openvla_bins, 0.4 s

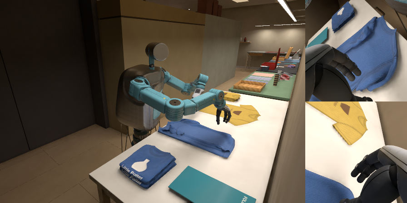R 440 127 1112, 0 94 33, 87 -16 46, 45, tips 15 17 124, 21 77 125, 4 77 125. L 322 39 1335, 1 94 35, 49 -31 82, 45, tips 15 -17 124, 21 -77 125, 4 -77 125. Base. Camera 1413, -1 -94 -34

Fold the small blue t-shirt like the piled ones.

138 137 119 130 139 129 119 128 128 128 128 128 128 128 128 128 119 134 124 127 142 133 120 128 128 128 128 128 128 128 128 128 128 128 128
